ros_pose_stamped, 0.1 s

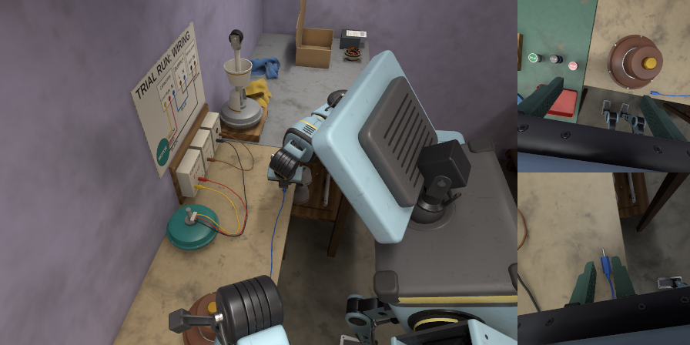R 440 -339 50, 3 -47 -88, -100 -5 -1, 24. L 453 295 298, 25 0 -97, -1 -100 -1, 110. Base. Camera 346 452 922, 16 -67 -72, -98 -22 -2
right_pose: {position: {x: 0.4401, y: -0.3386, z: 0.0500}, orientation: {x: 0.702, y: -0.668, z: 0.180, w: 0.167}}
right_gripper: {position: 0.0238}
left_pose: {position: {x: 0.4534, y: 0.2953, z: 0.2980}, orientation: {x: -0.992, y: 0.006, z: -0.126, w: 0.002}}
left_gripper: {position: 0.1100}
base: {forward: 0.0000, left: 0.0000, turn_left: 0.000}

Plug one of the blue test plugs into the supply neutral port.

right_pose: {position: {x: 0.4396, y: -0.3373, z: 0.0440}, orientation: {x: 0.699, y: -0.672, z: 0.179, w: 0.168}}
left_pose: {position: {x: 0.4537, y: 0.2951, z: 0.2981}, orientation: {x: -0.992, y: 0.006, z: -0.126, w: 0.002}}
base: {forward: 0.0002, left: -0.0001, turn_left: 0.000}
